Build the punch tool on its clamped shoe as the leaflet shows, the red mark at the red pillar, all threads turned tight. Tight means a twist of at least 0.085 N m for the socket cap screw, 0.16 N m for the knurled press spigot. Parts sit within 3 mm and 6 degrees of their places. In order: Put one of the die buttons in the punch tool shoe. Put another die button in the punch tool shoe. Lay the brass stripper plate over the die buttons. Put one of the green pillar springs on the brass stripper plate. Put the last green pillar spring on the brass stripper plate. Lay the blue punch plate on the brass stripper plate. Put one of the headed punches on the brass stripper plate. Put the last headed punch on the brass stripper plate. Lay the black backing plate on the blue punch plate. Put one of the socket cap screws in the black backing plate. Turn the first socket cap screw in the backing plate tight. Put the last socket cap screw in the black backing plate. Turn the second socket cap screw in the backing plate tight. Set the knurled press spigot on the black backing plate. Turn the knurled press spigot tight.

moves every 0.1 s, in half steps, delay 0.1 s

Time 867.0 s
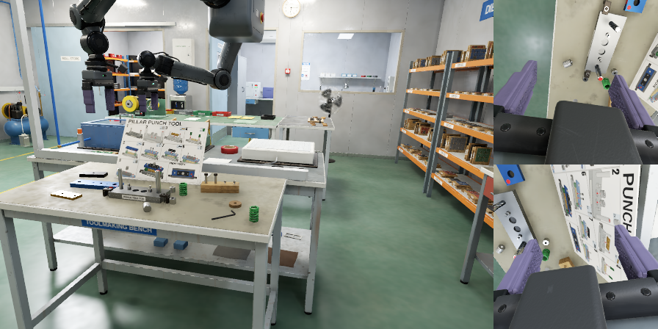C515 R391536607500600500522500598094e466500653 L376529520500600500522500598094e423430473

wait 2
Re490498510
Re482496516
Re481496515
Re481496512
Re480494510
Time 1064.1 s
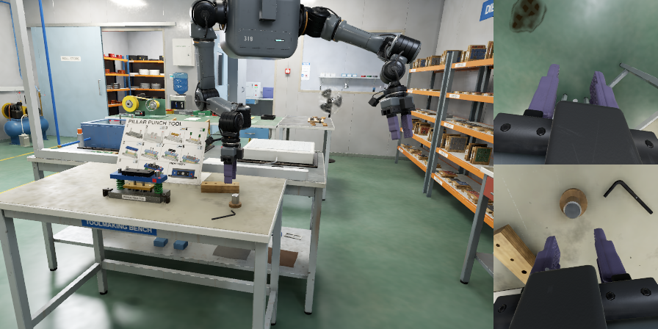C515 R486591527500600500478500402046e457521603 L627543501518595474406508465042e646467585

Re471498515
Re466496520
Re479496515
R504500499e484496514
R508514500e498500508
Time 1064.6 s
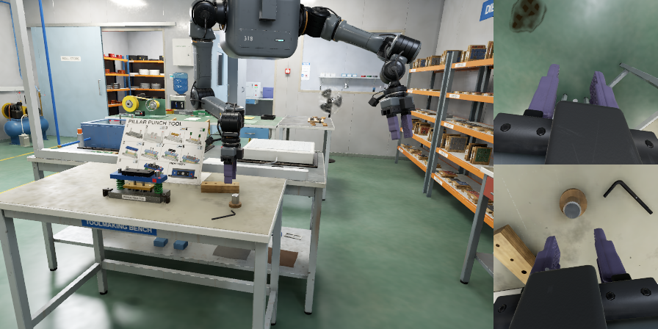C515 R486591527499600500478500402046e451521605 L628542501518595474406508465042e646467585

R521536497e519502499
R528550497e533502494
R522554496e537502493
R513550497e531502494
R504544499e524500496
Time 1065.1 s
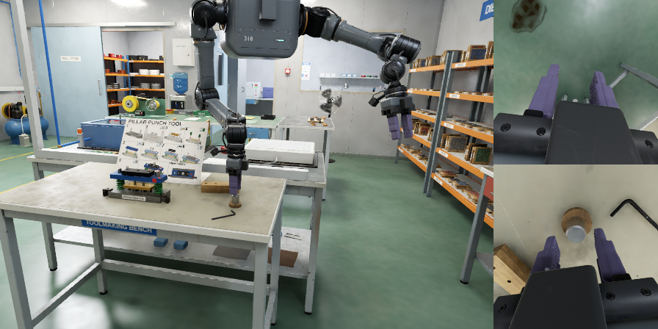C515 R491602526500600500479500402046e456521604 L628543501518595474406508465042e646467585

R500534500e517500498
R500522500e508500500
R500510500
hold
hold
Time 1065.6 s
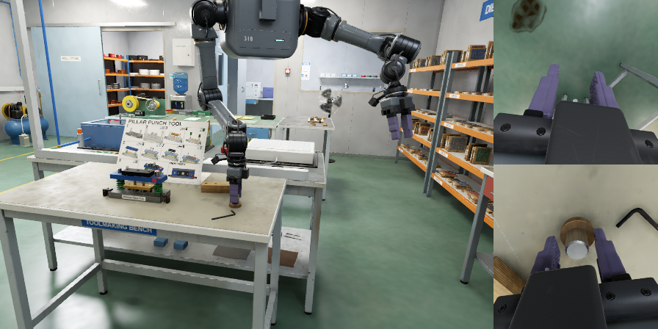C515 R491609526500600500478500402046e460521603 L627543501518595474406508465042e646467585

R500500500500500500460
R500500500500500500460
R500500500500500500460
hold
hold
R500500500500500500462
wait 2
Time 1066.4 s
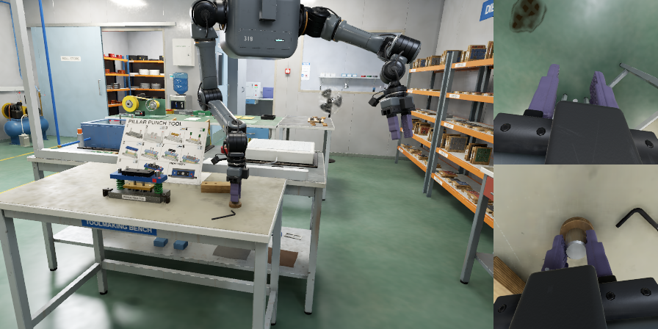C515 R491609526500600500478500402027e460521603 L627543501518595474406508465042e646467585

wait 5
Re512498503
hold
R500494500e514498504
R500470500e494500507
R500440500
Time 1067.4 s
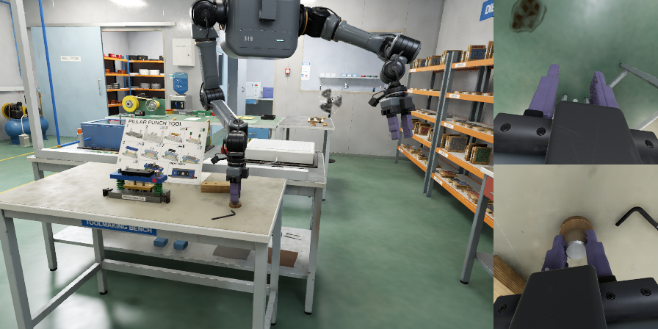C515 R491608526500600500478500402027e463521604 L627543501518595474406508465042e646467585

R487414501500502500500
R476402504
R460408510500506500500
R441422513502510501500
R418446519502512501500
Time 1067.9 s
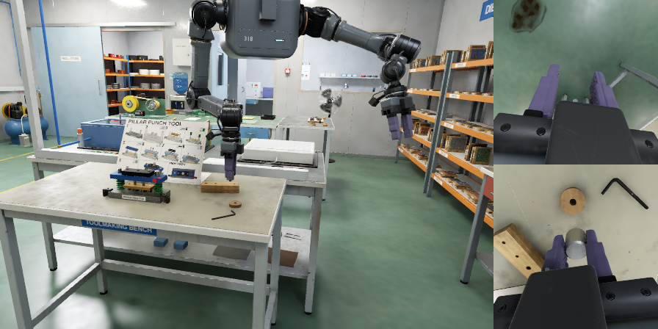C515 R485584528500600499475499403027e447520605 L627543501517595474406508465042e646467585

R401470521500514500500
R394490523500516500500
R395498522500518500500
R393500521499516502500
R390500522501516502500
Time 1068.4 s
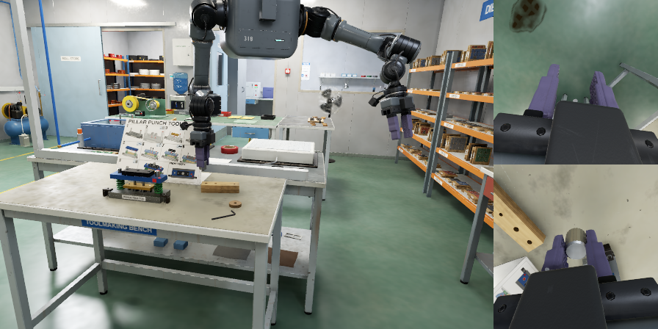C515 R454578534501600500460500408027e450516622 L628543501518595474406508465042e646467585

R389500522501516502500e550500505
R391500520499516502500e549504488
R392502523499518502500e542506476
R392502525501518502500e526510466
R392500523501516502500e511514458
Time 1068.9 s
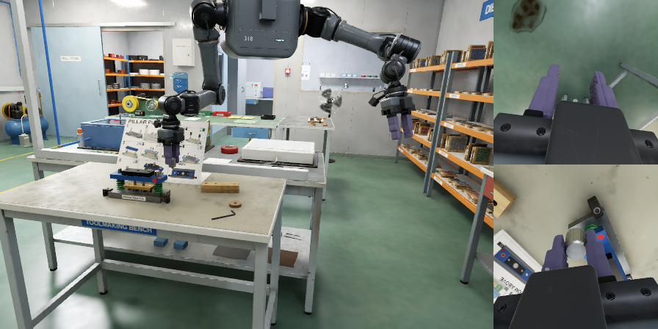C515 R427578540500600500447500415027e462516620 L628543501518595474406508465042e646467585

R392500523499516502500e505516452
R392500523500516500500e494516447
R397500522502516501500
R414500518501514502500
R436500514499510502500
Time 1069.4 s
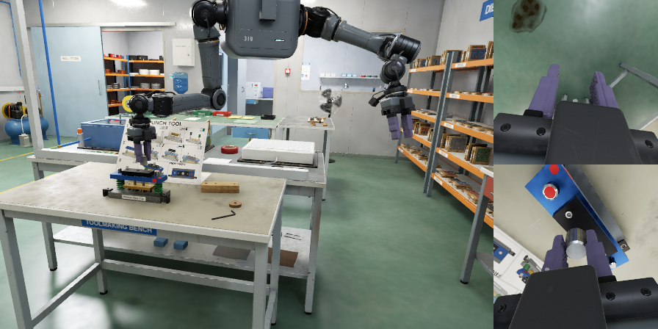C515 R398578546500600500435500424027e463520606 L627543501518595474406508465042e646467585

R469500506
hold
R500500500
hold
R501500498
R508506492
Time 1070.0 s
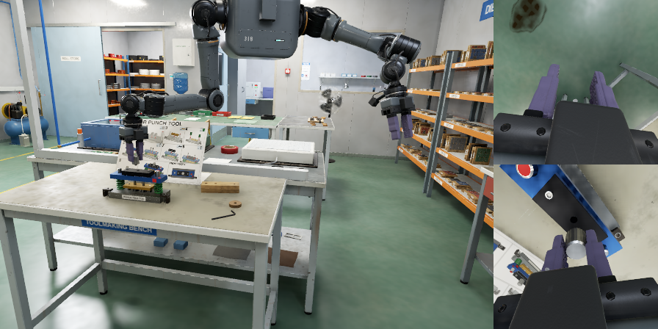C515 R393578547499600500433500426027e460521602 L627543501518595474406508465042e646467585

R516514486
R513520489
R505520495
R502516499
R502510501
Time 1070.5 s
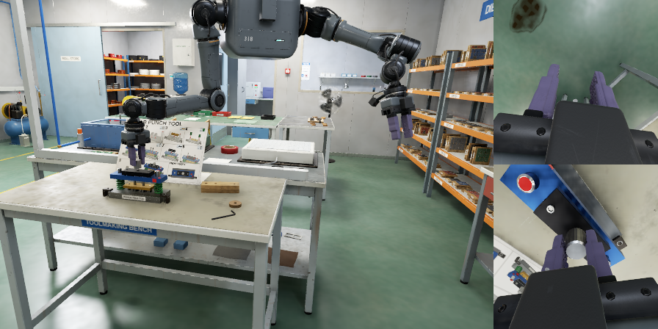C515 R395582545500600500433500426027e462521600 L627543501518595474406508465042e646467585

hold
hold
R498502499500530500500
R498502499500562500500
R498502501500586500500
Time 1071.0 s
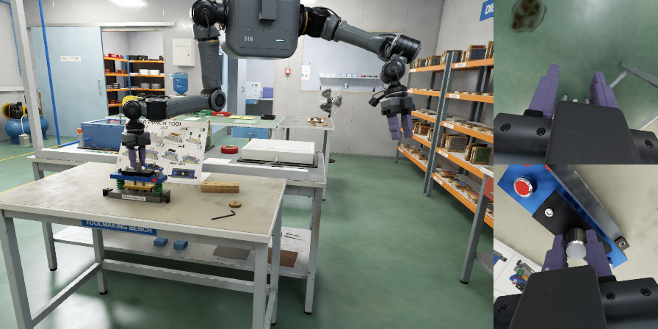C515 R395584544500600501422500438027e461522599 L627543501518595474406508465042e646467585

R498502501500602500500
R498502501500608500500e481502478
R498502501500608500500
R498502501500610500500e490502485
R498502501499610502500e500502492
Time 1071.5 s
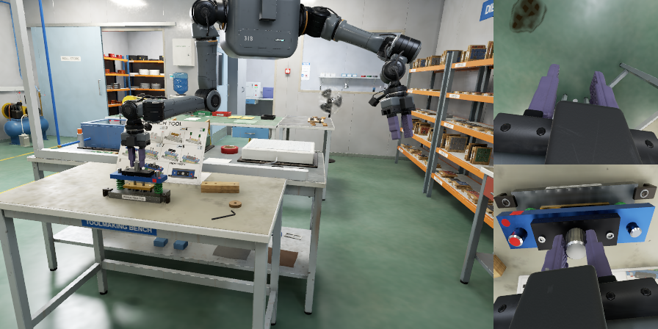C515 R395584544500600501402500519027e457522596 L628542501518595474406508465042e646467585

R498502501500608500500e503502495
R498502501500610500500e506502493
R498502501499610502500e506502493
R498502501500610500500e505502495
R498502501500610500500e508500494
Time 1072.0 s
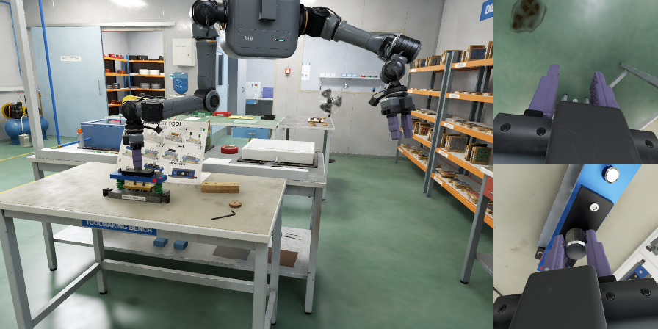C515 R395584545501600500467500595027e456522595 L627543501518595474406508465042e646467585

R498502501500610500500e508500494
R498502501500608500500e505500495
R498502501500608500500e505500495
R498502501500610500500e503500495
R499502502500610500500e503500497
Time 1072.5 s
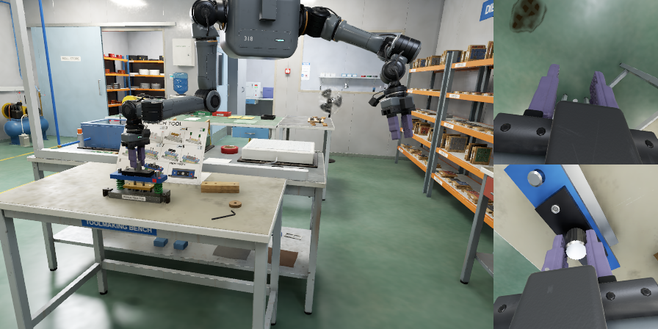C515 R395584545500600499565500576027e457522595 L628543501518595474406508465042e646467585

R499502502500610500500e504500499
R499502502500610500500e503500497
R499502502500610500500e503500497
R499502502500610500500e502500499
R499502502500610500500e502500499
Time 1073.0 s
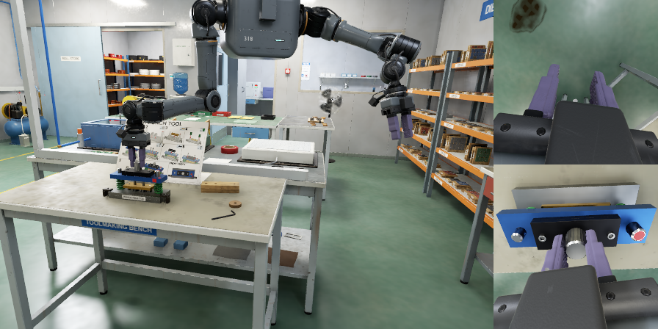C515 R395584545500600499598500483027e458522595 L627543501518595474406508465042e646467585

R499502502500610500500e502500499
R499502502500610500500e502500499
R499502502500606500500e501500496
R499502502500592500500
R499504502500574500510e496500493
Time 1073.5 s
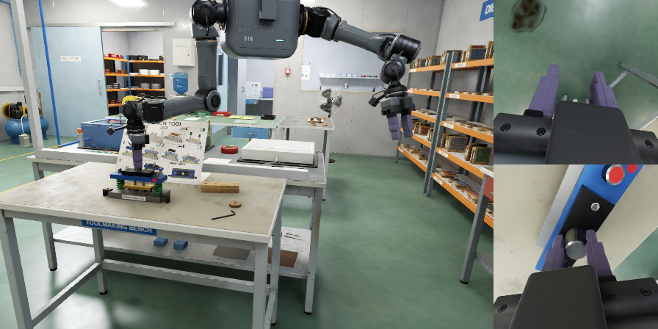C515 R395584545499600500536500407027e458522595 L627543501518595474406508465042e646467585

R499504502501544498508
hold
R499504502
hold
hold
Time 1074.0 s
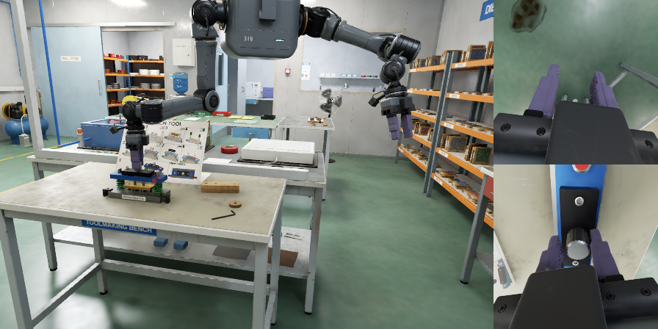C515 R395584545500600500501500400036e456522594 L627543501518595474406508465042e646467585

hold
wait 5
R502500501500472500500
R500498500500440500500
R500498500500418500500
R500498500500402500500
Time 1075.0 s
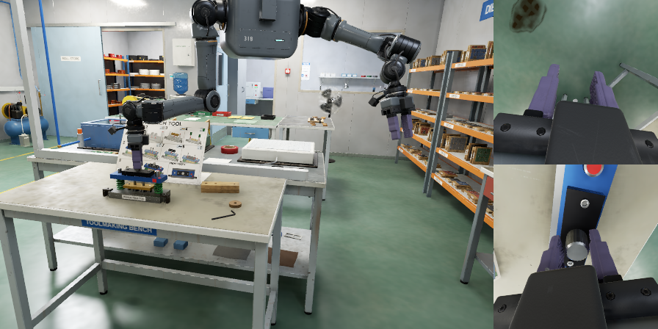C515 R395584545500600500523500403035e457522595 L627543501518595474406508465042e646467585

R500500500500396500500
R500500500498396499500
R499498498498396499500
R501500498500396500500
R499500502499396502500
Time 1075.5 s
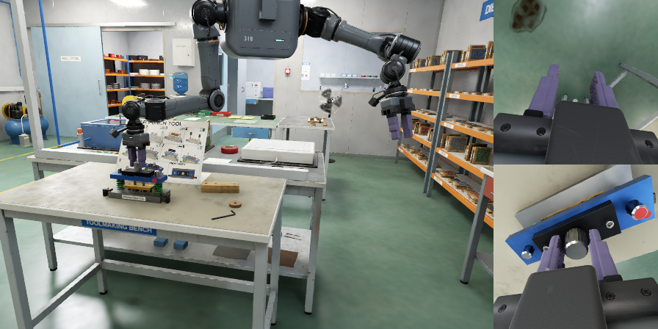C515 R395584545500600500594500466035e462522598 L627543501518595474406508465042e646467585

R500498500498396499500
R501500498498396499500
R501500498500396500500
R502500501500396500500
R499500502500396500500
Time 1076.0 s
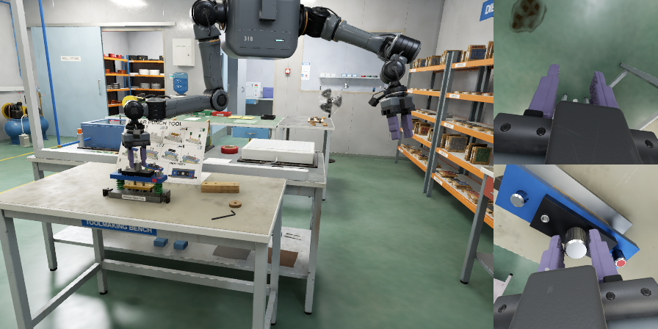C515 R395584544500600500579500562035e466521600 L627543501518595474406508465042e646467585

R500500500500398500500
R500500500500396500500
R500500500498396499500
R500500500500396500500e498500499
R500500500500396500500
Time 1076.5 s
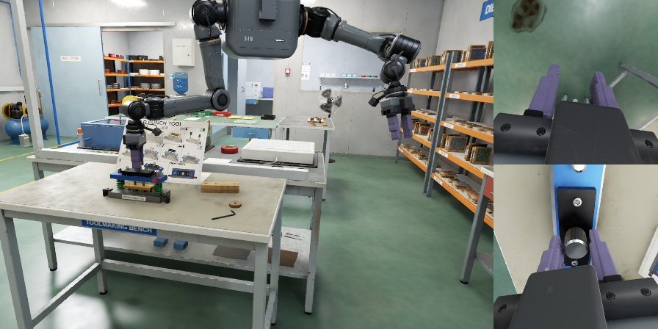C515 R395584545500600500490500599035e468521599 L627543501518595474406508465042e646467585

R500500500500396500500e496500501
R500500500500396500500
R502500501502390501500
R500500500502392501500
R499500502500398500500e496500501
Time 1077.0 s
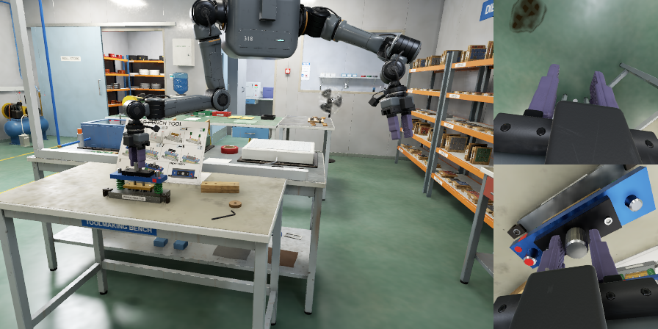C515 R395584545500600500406500535035e467521599 L627543501518595474406508465042e646467585

R500500500500412500500
R502500501500422500465
R499500502500456500500
R500500500
hold
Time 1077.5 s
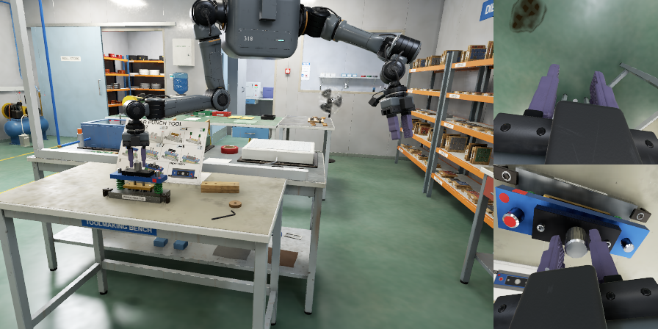C515 R395584545500600500404500474035e467521599 L627543501518595474406508465042e646467585

R500500500500500500500
hold
hold
hold
R500500500500530500500
R500500500500562500500
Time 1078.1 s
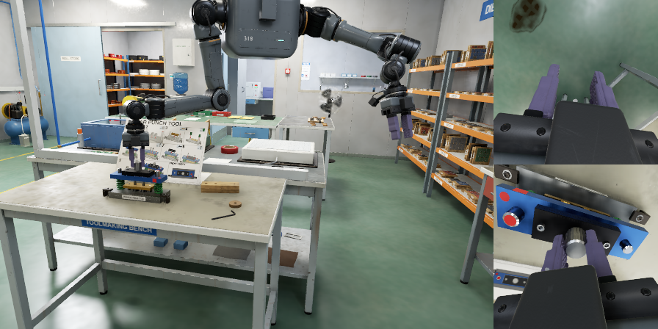C515 R395584545500600500403500476027e467521599 L627543501518595474406508465042e646467585

R500500500500584500500
R500500500500598500500
R500500500500604500500
R500500500500604500500
R500500500500606500500
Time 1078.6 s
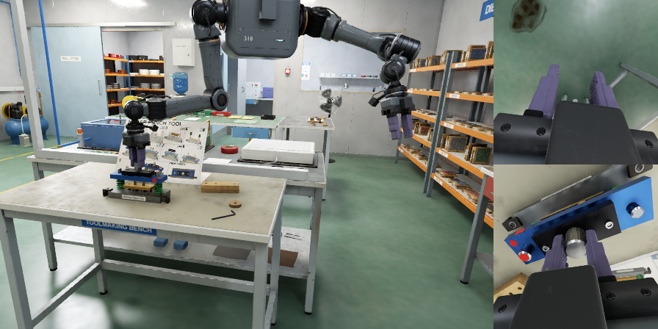C515 R395584545500600500414500551027e465521600 L627543501518595474406508465042e646467585

R500500500500606500500e478504488
R500500500500604500500
R500500500500604500500
R500500500500606500500
R500500500500606500500
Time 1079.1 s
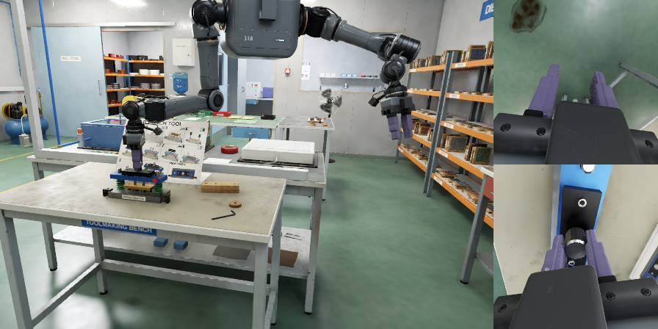C515 R395584545500600500499500600027e460522597 L627543501518595474406508465042e646467585

R500500500500604500500e490502491
R499500502500604500500e499502498
R499500502500606500500e502502499
R500502500500606500500e502502501
R500502500500604500500e500502500
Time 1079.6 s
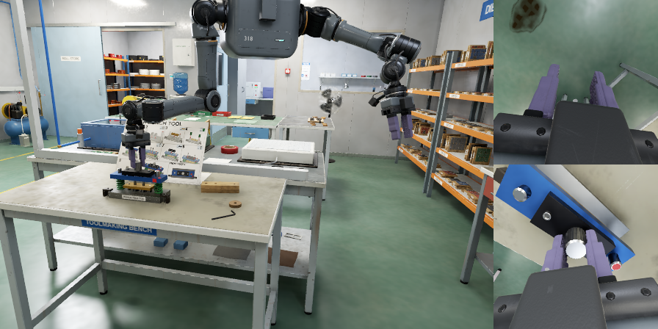C515 R395584545500600500585500553027e457522595 L627543501518595474406508465042e646467585

R499500502500604500500e504500499
R499500502500606500500e503500497
R499502502500608500500e502500499
R500502500500606500500e498500501
R501500502500604500500e502500499
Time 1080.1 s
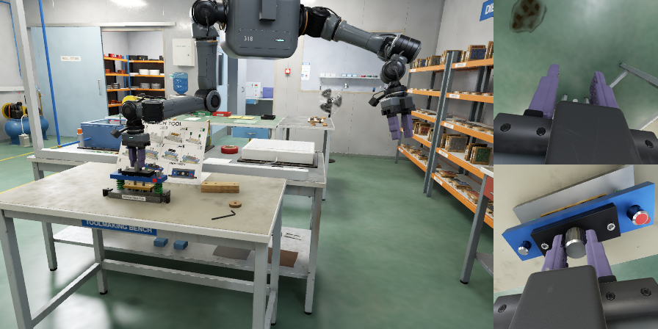C515 R395584545500600500590500456027e457522595 L627543501518595474406508465042e646467585

R502500501500606500500e501498498
R500502500500604500500e497498495
R500502500502590501500
R500500500500570500510e497500497
R502500501500540500508
